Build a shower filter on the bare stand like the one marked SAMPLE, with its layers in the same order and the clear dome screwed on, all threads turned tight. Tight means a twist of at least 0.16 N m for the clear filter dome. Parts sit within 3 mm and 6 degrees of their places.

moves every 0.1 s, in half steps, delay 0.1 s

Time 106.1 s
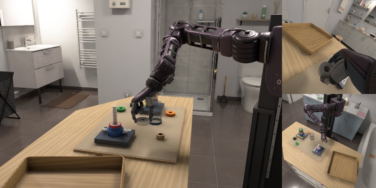C517 R498580455505595470401500487026t513512604i513563605m505538553r492536547l482535543e543511529

R465466522501538502500
R463466521501538502500
R463466521500540500500
R465464520500540500500
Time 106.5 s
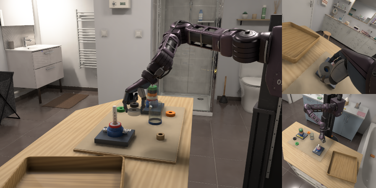C517 R490573460496595470401500514026t513512604i513563605m505538553r492536547l482535543e543511529

R465464520502538499500
R465466520503538501500e485512489
R465468522500540500500e484510485
R467470519500540500500e483494483
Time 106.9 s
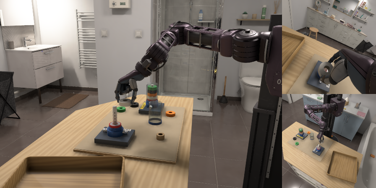C517 R482566465487595472410501544026t513512604i513563605m505538553r492536547l482535543e540513527

R470476518500540500500e481484479
R475486514501538502500e478490476
R479496512501538502500e477490474
R484508508503536501500t502514498r499501499e475476469
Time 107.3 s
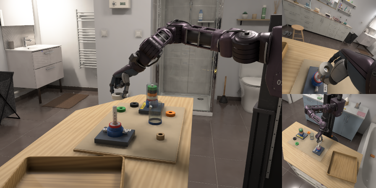C517 R476563469480595477426500567026t513512604i513563605m505538553r492536547l482535543e536510522

R489518504502532499500e476468464
R494522500500528500500e478472465
R497524499500524500500e480482469
R500522500500518500500e484490474
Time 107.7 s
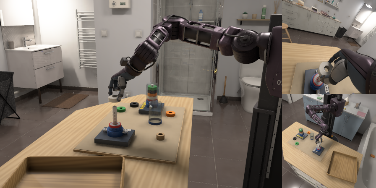C517 R475567469476595481439500579026t514512604i513563605m505538553r491536547l482535543e531505515

R502516499500512500500e489494483
hold
hold
hold
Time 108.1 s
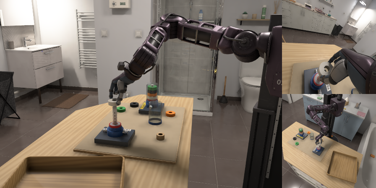C517 R475570469475595483443500582026t514512604i513563605m505538553r491536547l482535543e530504513

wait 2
R502502499
R502506499e498496494
R502512499e497494493
R502514499e497494493
R501516497e495500493
